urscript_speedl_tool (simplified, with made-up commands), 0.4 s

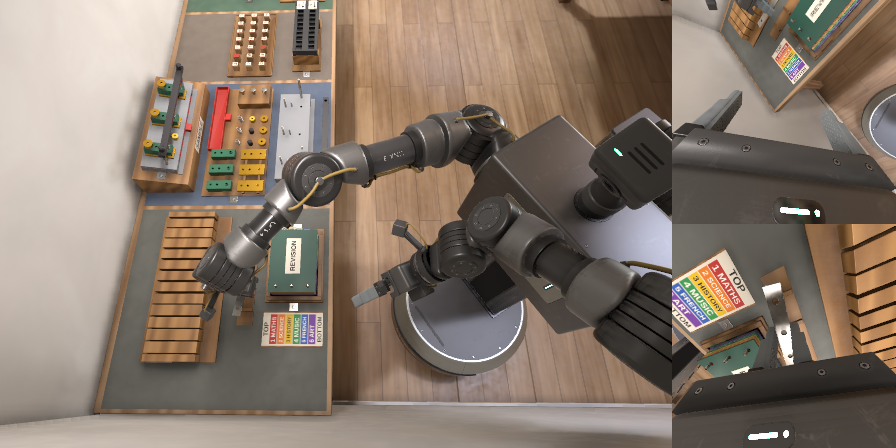R -270 974 222, -1 100 0, -98 -1 18, 19. L 60 778 176, -60 78 -15, 68 61 41, 110. Base. Camera 1063, -3 92 38, 100 3 0

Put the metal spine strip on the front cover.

right: speedl(in_tool([-0.048, -0.103, -0.038, 0.00, 0.00, 1.29]), a=5)
right: rq_move(255)
left: speedl(in_tool([0.000, 0.000, 0.000, 0.00, 0.00, 0.00]), a=5)
left: rq_move(0)
set_base([0.000, 0.000, 0.000])
